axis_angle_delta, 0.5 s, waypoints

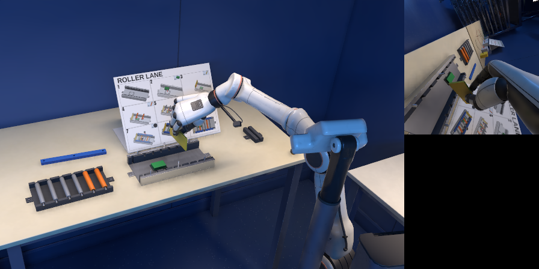R 618 403 139, 48 24 -84, -30 95 10, 0, tips 22 54 176, 24 76 178, 9 64 89, -15 60 80, -31 59 72. Base. Camera -768 633 1054, 81 -19 -55, -18 -98 7

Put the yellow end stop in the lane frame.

position: -5.9 14.2 -1.1; rotation: 0.82 -0.29 0.48 0.6; gripper: 0.0; thumb: 0.1 1.0 -0.3; index: 0.1 -1.1 -0.4; middle: 0.0 0.0 0.0; ring: 0.0 0.0 0.0; little: 0.1 0.0 0.0
base: 0.0 0.0 0.0
